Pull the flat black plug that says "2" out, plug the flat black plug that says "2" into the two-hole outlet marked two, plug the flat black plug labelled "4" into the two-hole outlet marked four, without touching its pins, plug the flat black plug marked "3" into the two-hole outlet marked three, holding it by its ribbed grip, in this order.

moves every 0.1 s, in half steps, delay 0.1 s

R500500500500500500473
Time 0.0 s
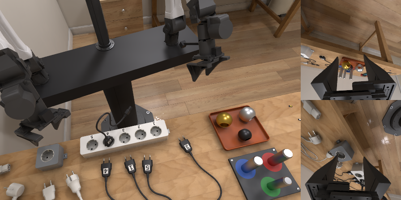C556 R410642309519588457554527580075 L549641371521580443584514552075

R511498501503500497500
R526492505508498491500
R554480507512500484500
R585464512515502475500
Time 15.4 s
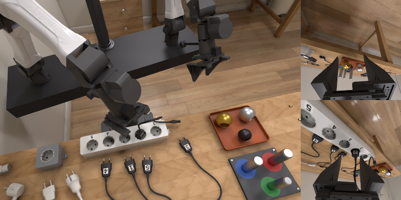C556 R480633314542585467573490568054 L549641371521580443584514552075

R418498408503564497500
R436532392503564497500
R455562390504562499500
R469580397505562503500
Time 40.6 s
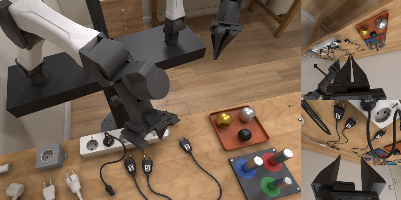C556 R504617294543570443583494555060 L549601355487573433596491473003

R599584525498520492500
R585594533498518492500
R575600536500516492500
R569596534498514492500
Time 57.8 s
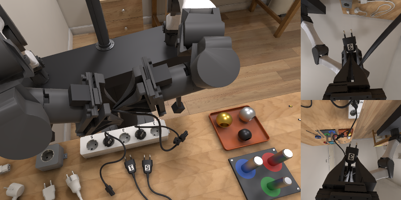C556 R481587302583548529480478595029 L475581297404515477524507403003

hold
hold
hold
hold
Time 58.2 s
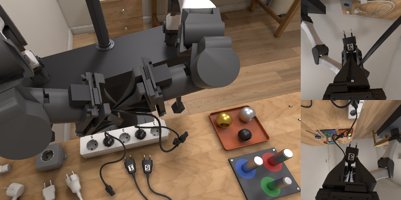C556 R481587302583548529480478595029 L475581298404515477524507403003

hold
hold
hold
R508482512498496494490
R505480511498498494500 L484504490
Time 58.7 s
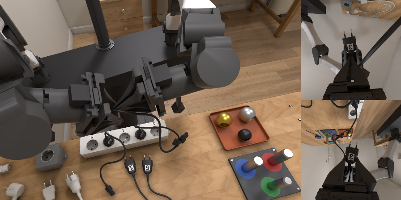C556 R481587302583548529480478595029 L475581298404515477524507403003

L504506493498500499500
R505482511498498494500 L529510498500500500500
R503484510495504497500 L560512505503498495500
R502486506492514500500 L586514514503492491500
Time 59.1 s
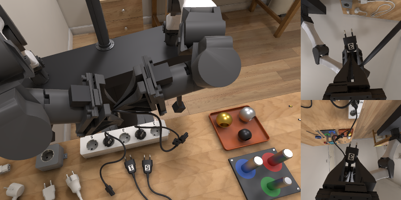C556 R481588301583548528480477595028 L477580298404515477524507403003

R500490508487528504500 L602518526504480478500
R500496513483540505500 L601528539507472467500
R498508521481550506500 L594528549506466457500
R497520526480556504500 L584526552505464453500
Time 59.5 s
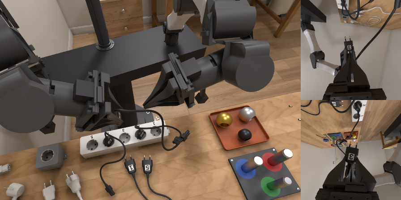C556 R481590303583554512498481598028 L494586302410529468535507407003

R494536529479558500500 L581526549505464453500
R490550530480556498500 L580530545505464453500
R488564529481554493500 L573538541507466454500
R490572524483550491500 L561540536506470458500
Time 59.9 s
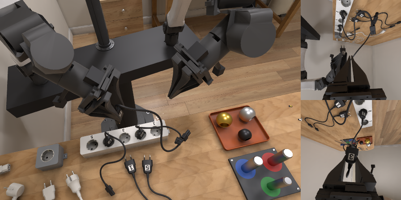C556 R480598308579556474535493593028 L509594312433557453557499418003

R494586514487536491500 L547526524503476470500
R500594506492524494500 L530512516501484481500
R504584499 L512500507497492490500
R503582497
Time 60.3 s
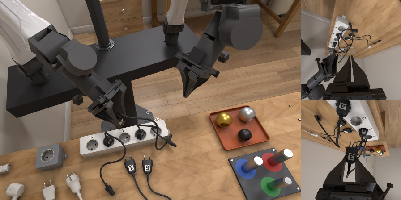C556 R479617312571551451558499582028 L519601318455572448568490427003

R498576501500502500500
R495568506
R494546502
R496532499
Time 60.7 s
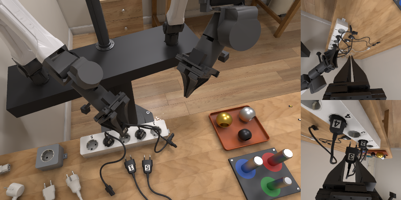C556 R479629312571549449559499581028 L520602318456573448569490428003

hold
hold
hold
hold
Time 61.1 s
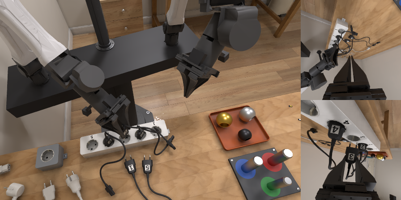C556 R480630311571549449559499581028 L520602318456573448569490428003

hold
hold
hold
hold
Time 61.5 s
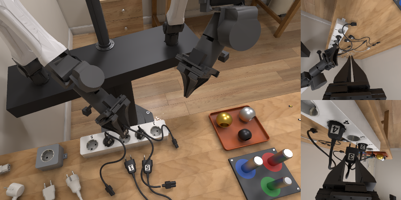C556 R480630311571549449559499581028 L520602318456573448569490428003

hold
hold
hold
hold
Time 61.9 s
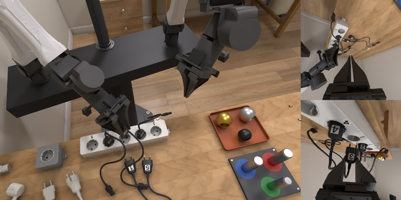C556 R480630311571549449559499581028 L520602318456573448569490428003

hold
hold
hold
hold
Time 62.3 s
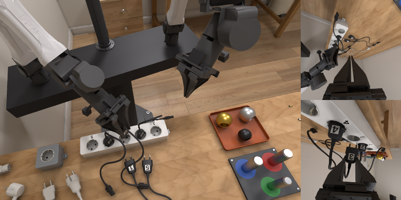C556 R480630311571549449559499581028 L520602318456573448569490428003

hold
hold
hold
hold
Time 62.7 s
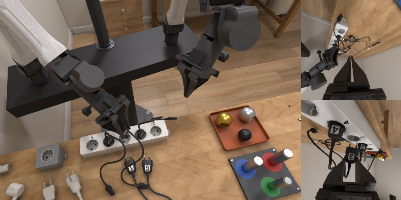C556 R480631311571549449559499581028 L520602318456573448569490428003

hold
hold
hold
hold
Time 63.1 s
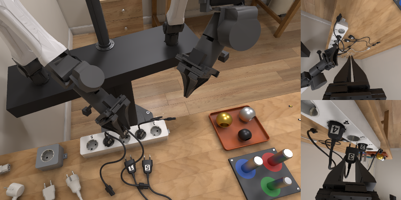C556 R480631311571549449559499581028 L520602318456573448569490428003

hold
hold
hold
hold
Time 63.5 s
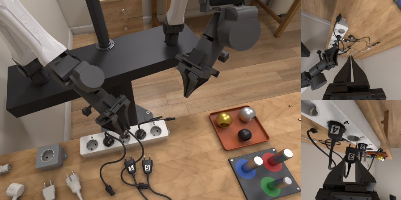C556 R480631311571549449559499581028 L520602318456573448569490428003

R496516499
R494518495
R493522496501504502500
R493524496
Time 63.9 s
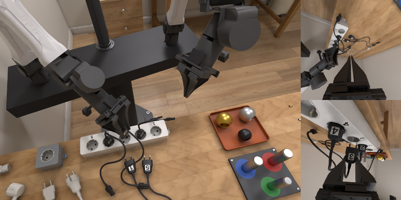C556 R479632311571549449559499581028 L519602318456573448569490428003

R492528494
R492532494501502502500
R489538497502502506500
R488544502504502507500
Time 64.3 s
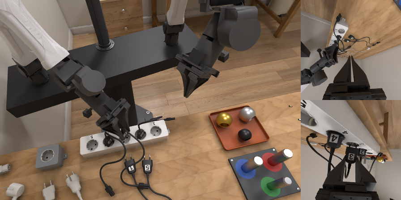C556 R478636311570551449559499580028 L519602318456573448569490428003

R485544505505502509500
R478550511508502512500
R478544509
R478544509
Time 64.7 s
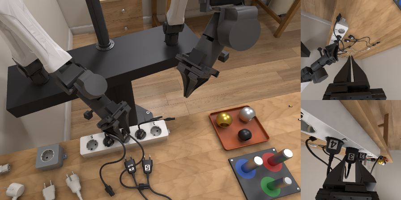C556 R478638311569551449560499580028 L519602318456573448569490428003

hold
hold
R448590530519500528500
R417634552530498545500
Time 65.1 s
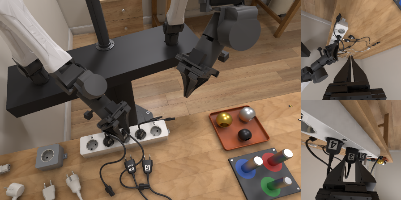C556 R478639311570551449560499580028 L519602318456573448569490428003

R384668574541498559500
R349696595550498575500
R313724621558498589500
R282746643568498603500
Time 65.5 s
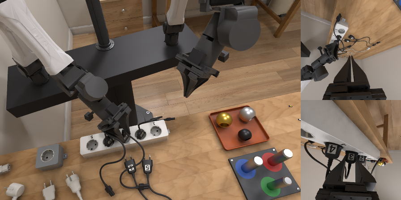C556 R478643312569553451559498581028 L519602318456573448569490428003

R277742642569498605500
R286726635563498600500
R338680599548498577500
R395630561532500551500
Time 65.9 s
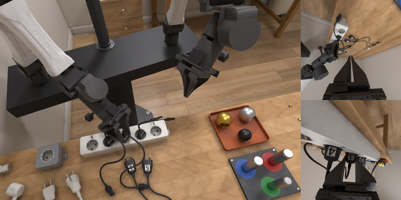C556 R478644312569553451558498581028 L519602318456573448569490428003

R450560529514500525500
R489502505501498504500
R498490501500498500500
R501490504499498498500
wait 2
R501492502499498498510 L498488501496498499540
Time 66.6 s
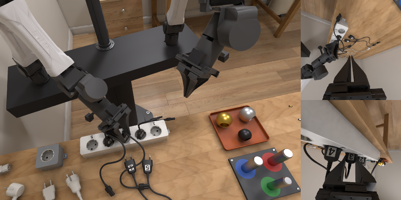C556 R479641311570549449559499581028 L519602318456573448569490428003

R501492502499498498506 L498488501496498499540
L498488499496500499532
hold
hold
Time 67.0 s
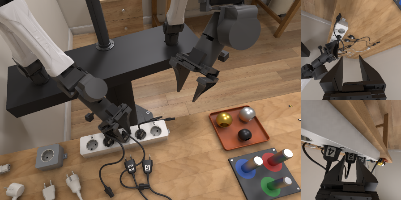C556 R479641311571550449559499581034 L519601318456573448569490428050

hold
R499492502
R495490510500500500500
R485486519
R471476529501502502500
R463462538502504501500
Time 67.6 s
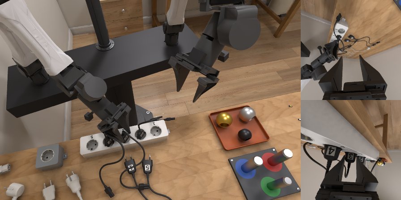C556 R477640313571550450559499581034 L519601318456573448569490428050

R463440544507504504500
R462422549512506507500
R457412551517508514500
R453406545519508515500
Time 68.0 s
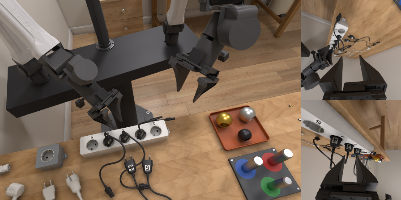C556 R471630320568554451560497580034 L519601318456573448569490428050

R448408530519508515500
R444416517519508515500
R457434509514504512500
R466452500509502510500
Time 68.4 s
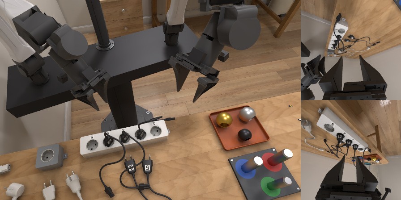C556 R459615327556571458565494576034 L519601318456573448569490428050

R480470498
hold
hold
hold
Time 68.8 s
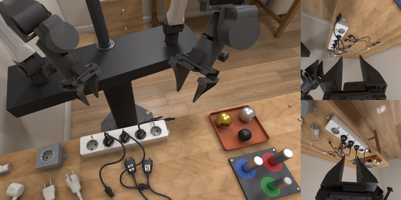C556 R456612327553575459566495575034 L519601318456573448569490428050

hold
hold
hold
hold
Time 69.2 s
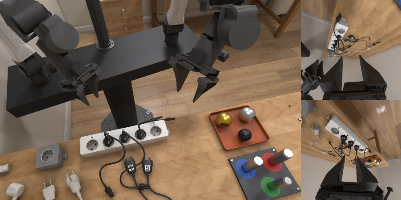C556 R456612327553575459566495575034 L519601318456573448569490428050

hold
hold
hold
hold
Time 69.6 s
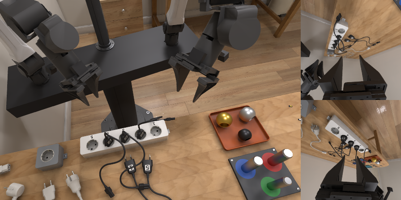C556 R456612327553575459566495575034 L519601318456573448569490428050

done
